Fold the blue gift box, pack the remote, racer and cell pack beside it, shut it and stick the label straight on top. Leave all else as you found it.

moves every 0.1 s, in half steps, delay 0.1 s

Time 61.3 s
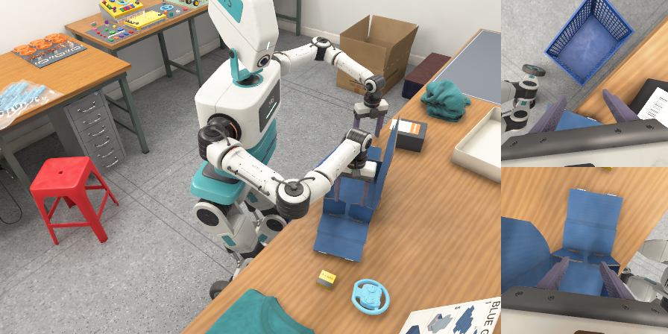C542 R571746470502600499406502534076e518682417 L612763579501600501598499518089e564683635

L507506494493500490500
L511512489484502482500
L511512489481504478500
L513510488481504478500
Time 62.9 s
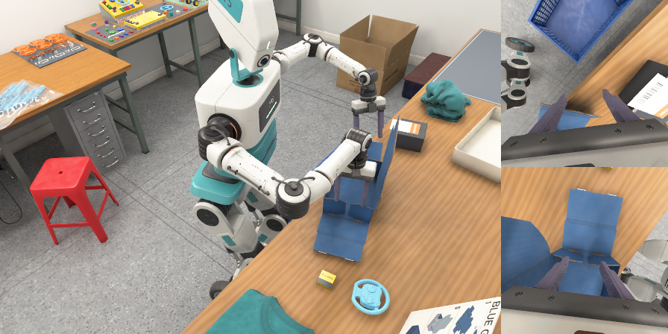C542 R571746470501600499406502534076e518682417 L612757569507595469598498517089e555682643

L455472415483488513500
L449458429485484513500
L452458432487482512500
L460470439489484511500
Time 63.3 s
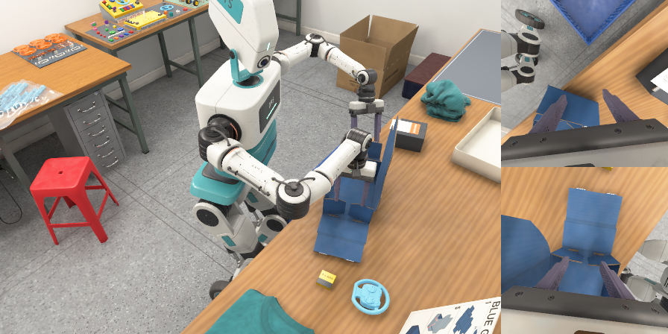C542 R571746470501600499406501534076e518683417 L603750553502590457596510525089e557681641

L475484455491492507500
L487494475495496504500
L494500487
L499502496501500502500
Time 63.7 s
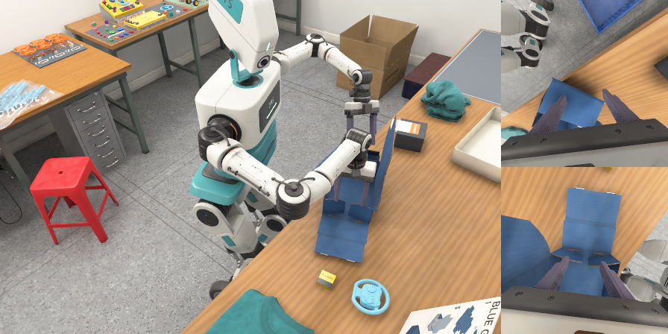C542 R571746470501600500406501533076e518683417 L597745543501588452593516532089e559681640

hold
L500504500
hold
L499504498501500502500
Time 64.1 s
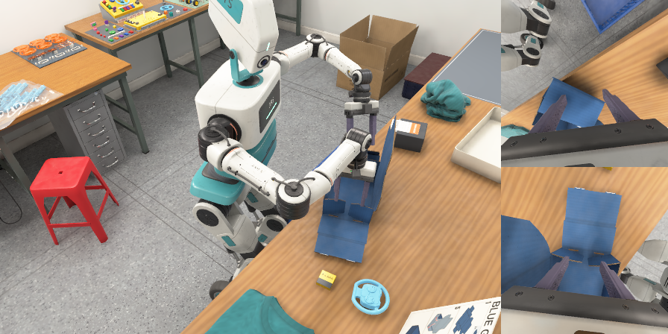C542 R571746470501600499406501533076e518683417 L597745543501587451593517532089e559681640

L489506489495494512500
L479508477491486521500
L472508466490484524500
L472506458492488517500
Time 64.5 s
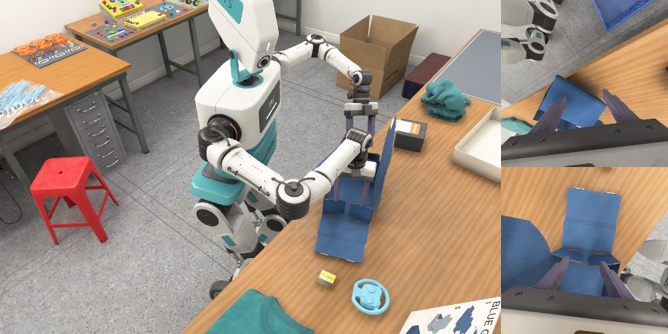C542 R571746470501600499406502533076e518683417 L594745540497585448589526537089e559682640

L469506442502498499500
L470506429511506480500e543496455
L479510439515510471500
L491512461516508467500
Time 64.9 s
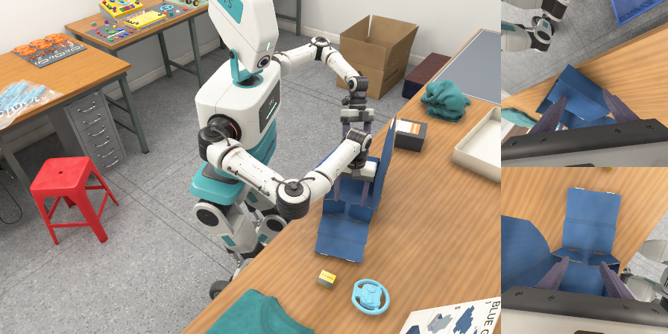C542 R571746470501600499406502533076e518683417 L588745528499585447588526540089e565682634

L501512481516504467500
L508510492516504467500
L510508499513504465500
L511504501513504465500
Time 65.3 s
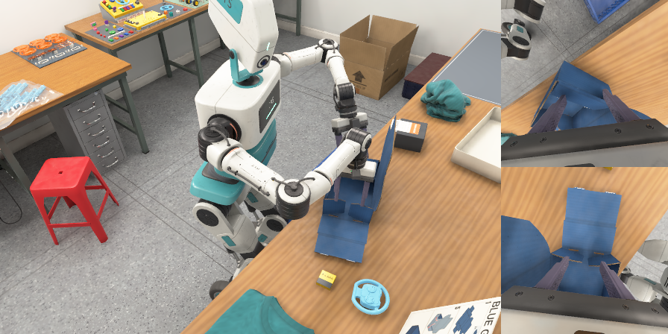C542 R571746470502600500406502533076e518683417 L587747523518588457593500538090e570682627

L509502502514504467500
L511502501516508469500
L511502501517512472500
L511504501520516474500e518490468
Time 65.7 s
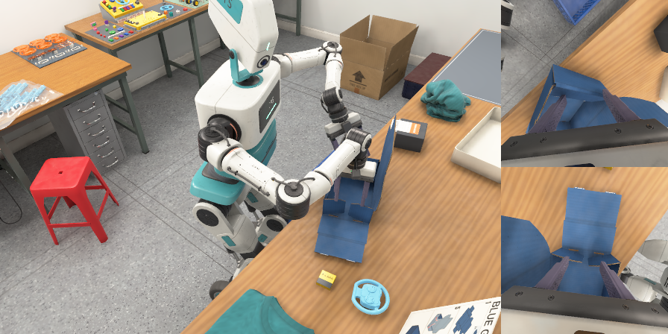C542 R571746470502600500406502533076e518683417 L588746523536585462591476534090e574683621

L508506500524518481500e519490465
L508510500528518488500e520488461
L508518500526518495500
L508524500525518499500
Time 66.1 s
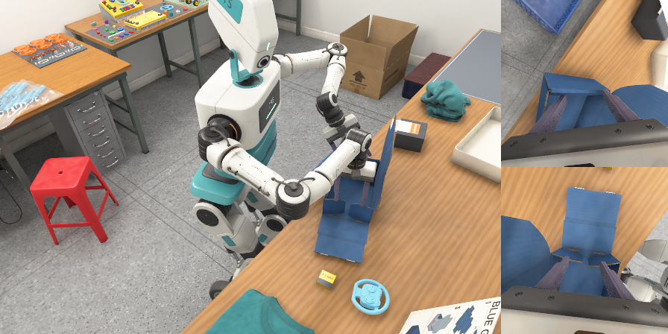C542 R571746470502600500406502533076e518683417 L589747522546584471589456515090e578681614

L507528502523516502500
L505528503523514500500
L503528503529516500500
L503532503532516502500
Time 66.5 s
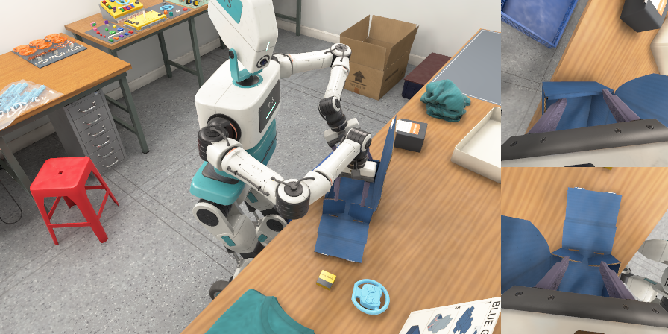C542 R571746470502600500406502534076e518683417 L590749522545587478589454500090e580679607

L502534506524512504500
L503530510
L505514509507508504500
L507498509506506498500
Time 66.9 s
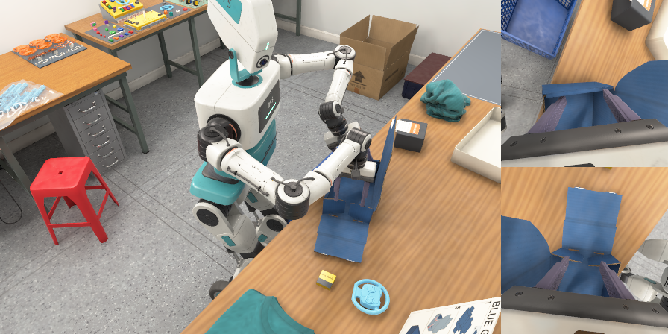C542 R571746471502600500406502534076e518683417 L590750521546588488587452488091e582678599

L514498506502504485500
L522500504497504474500
L518502512499502482500
L515502523502500493500
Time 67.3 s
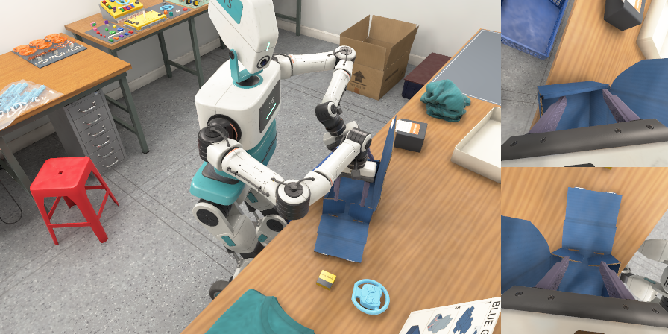C542 R571746471502600500406501534076e518683417 L592748520555582484581443488089e582679599

L512514522
L509526516
L508532512
L507532510
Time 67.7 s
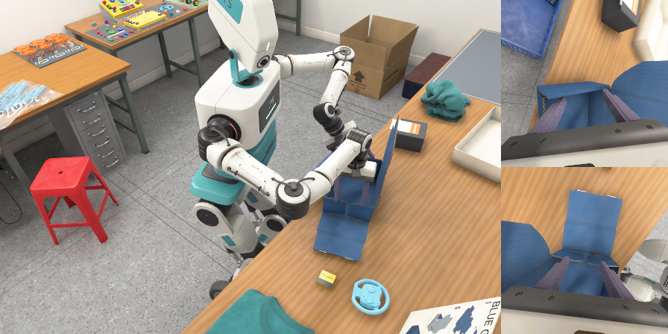C542 R571746470501600500406501534076e518683417 L593750522557580483580441488089e582680602

L506538513
L504544513
L504546513
hold
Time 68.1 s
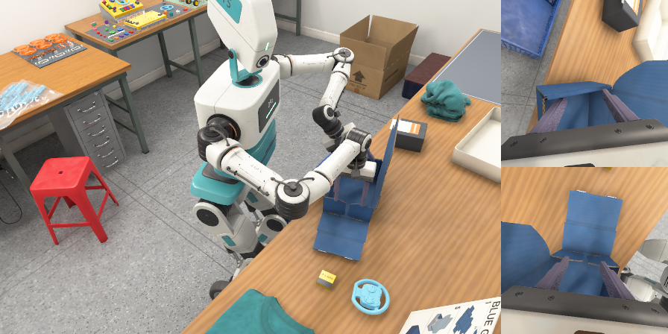C542 R571746470501600500406501534077e518683417 L593751521559579483579439489088e582681601

hold
L502532514
L502518514e501490502
L504504513
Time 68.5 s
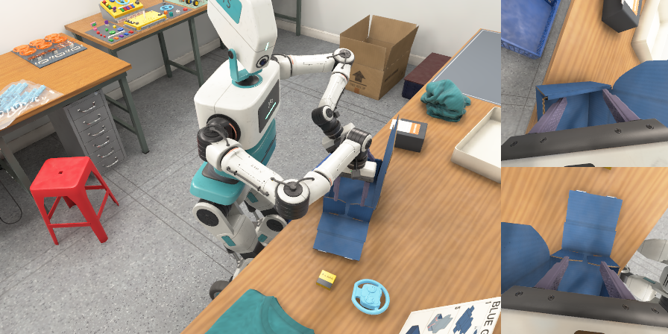C542 R571746471501600500406501534077e518683417 L593751521559579483578439490089e582682601

L504492513
L503492512
hold
hold
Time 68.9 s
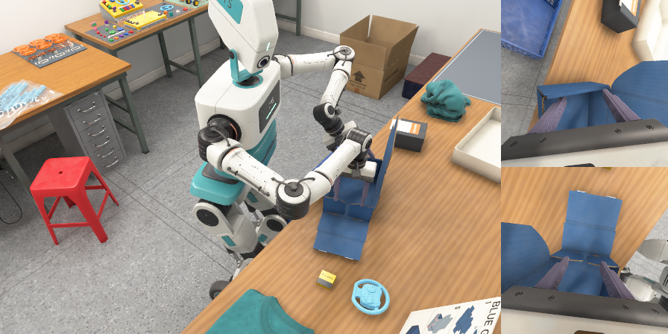C542 R571746471501600500406501534077e518683417 L593749522557580484580441488089e582679601

L514504513504504499500
L520502519504506499500
L519502524
L515502523
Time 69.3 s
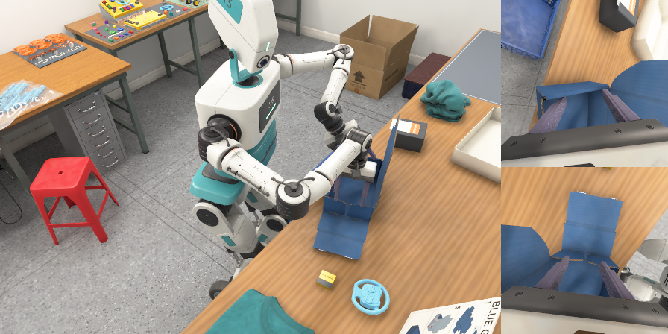C542 R571745470501600500406501534077e518683417 L594749523557580482579441486089e581678604

L512502520
L510504520
L509514518506500498500
L508526512
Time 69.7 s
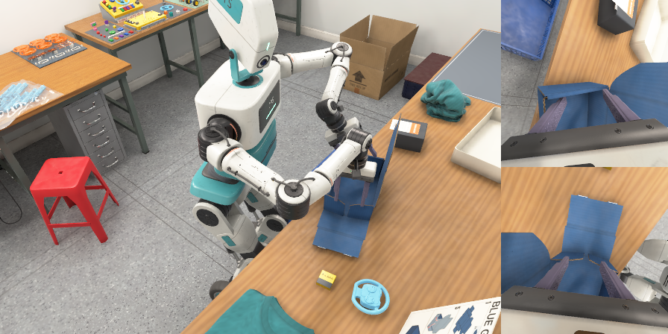C542 R571745470501600500406501534077e518683417 L595748525557580481579441486089e580678608

L507534510
L503542512
L502546514
L502552514
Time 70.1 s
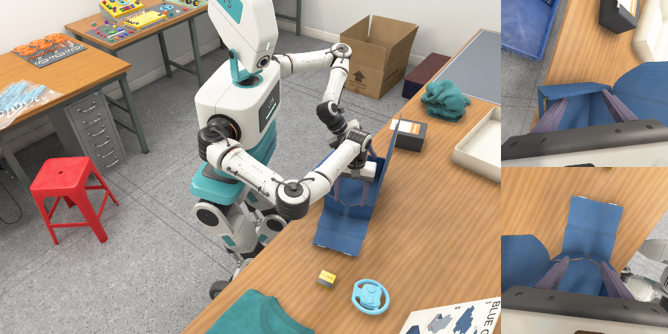C542 R571746470502600500406501534077e518683417 L596750525557580481579440486087e580679607

L502554516
hold
L500552516
hold
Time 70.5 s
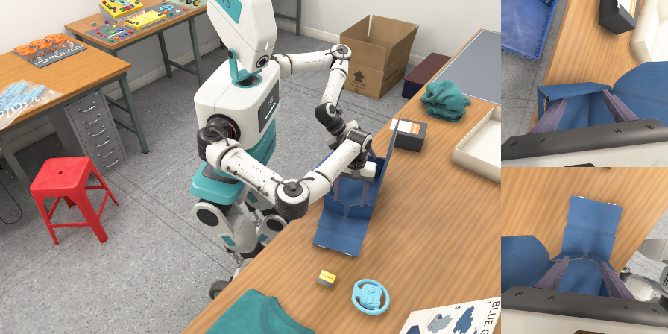C542 R571746471501600501406501534078e518683417 L596751525559578481578438487087e580680607

hold
L500538516
L500524516
L500510515
L500498515
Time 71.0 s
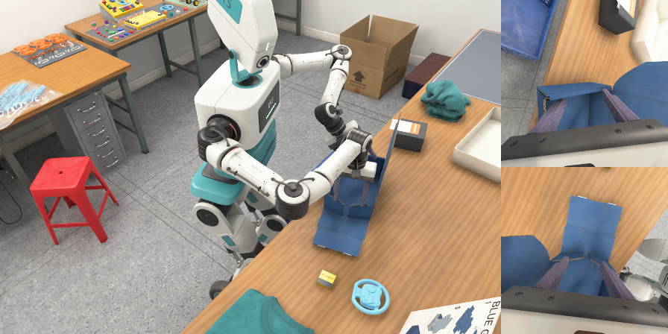C542 R571746471500600501406500534078e518683417 L596751525559578481578438487088e580681607

L501498512
L505500509
hold
hold
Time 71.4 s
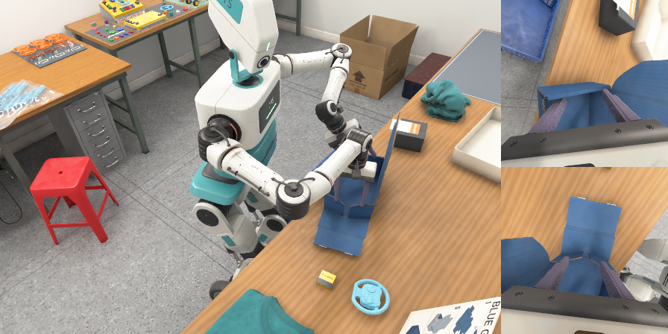C542 R571746471501600500406501534077e518683417 L596750526557580482579440486090e580679608

L511502509504502499500
L515498510504504499500
L517498516
L514500519
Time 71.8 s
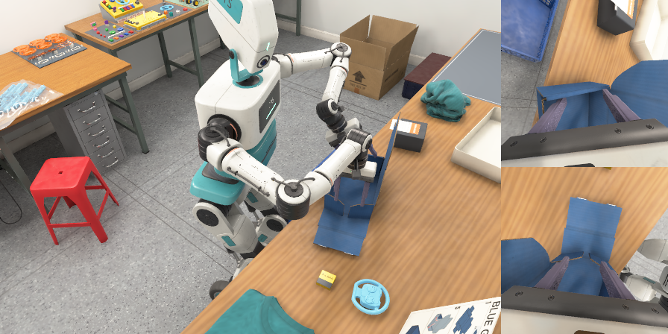C542 R571746471501600500406501534077e518683417 L596749526557580481579440484089e580679609

L513500523e495488518
L513504525
L511516518
L508530514
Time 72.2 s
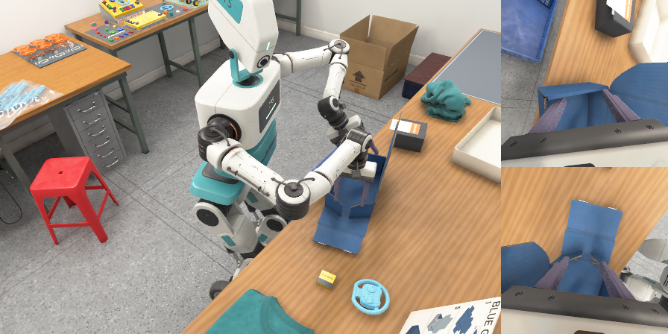C542 R571746471501600501406501534078e518683417 L598748528557580480579440484089e578677613

L506540513
L504548513506500500500
L502556516
L502562516
